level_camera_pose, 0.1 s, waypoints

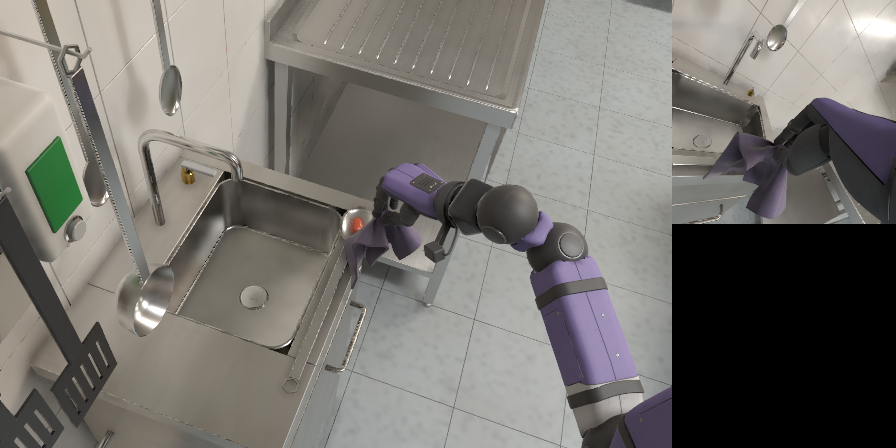R 135 751 619, -24 94 24, -64 -34 69, 0, tips 14 38 122, 22 53 121, 4 53 124, -12 48 120, -28 50 106. Base. Camera 1819, 6 78 62, 100 -8 0
R534688405476594524436466569000t500500500i500500500m500500500r500500500l500500500 B500500500

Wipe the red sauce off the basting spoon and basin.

R541699424487598514429481568000t508544471i497475487m501482490
